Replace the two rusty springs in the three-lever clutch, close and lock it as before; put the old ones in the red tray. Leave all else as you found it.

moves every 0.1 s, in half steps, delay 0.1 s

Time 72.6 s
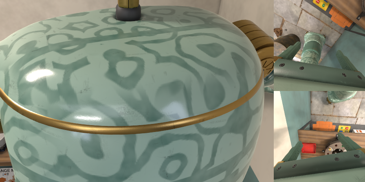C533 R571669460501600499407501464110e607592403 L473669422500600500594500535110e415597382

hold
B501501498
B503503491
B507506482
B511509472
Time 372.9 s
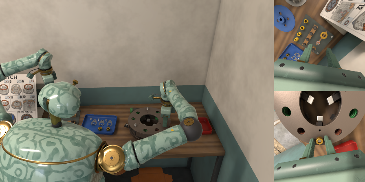C533 R540723509499600499531502595030e553668439 L385700546500600500455500589044e322661512

R500498500500624500500
R499500498500624500500
R499500498499624498500
R499498498499624498500
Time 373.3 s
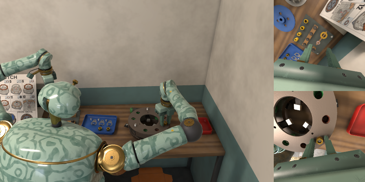C533 R540723509499600498594502535030e554669439 L385700546500600500455500589044e322661512

R500498500502624499500
R500500500500626500500
R499500498500624500500
R497498499499624498500
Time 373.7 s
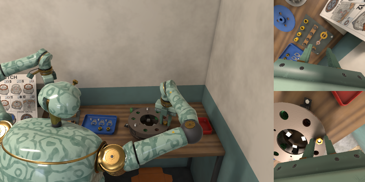C533 R540723509499600498586500448030e554671439 L385700546500600500455500589044e322661512

R497498499499624498500e501506502
R500498500500624500500
R500500500500624500500
R499500498500624500500
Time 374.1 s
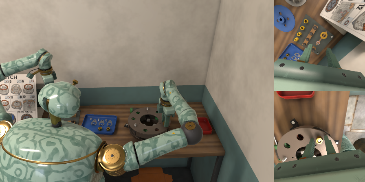C533 R540723509499600499513499401030e555673440 L385700546500600500455500589044e322661512

R499498498499624498500e501502502
R499498498500624500500
R500498500500624500500
R501500497500624500500
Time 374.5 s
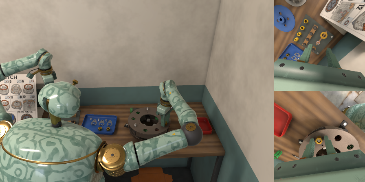C533 R540723509499600499431498428030e555675440 L384700546500600500455500589044e322661512

R499500498500616500500
R499500498500574500500
R498498501500528500500
R500498500
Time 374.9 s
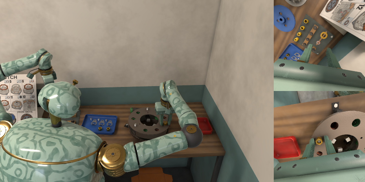C533 R540723509499600499401499486030e556677440 L385700546500600500455500589044e322661512

R500498500500500500500
R499500498500498500470
R499500498500492500500
R497500499500478500500
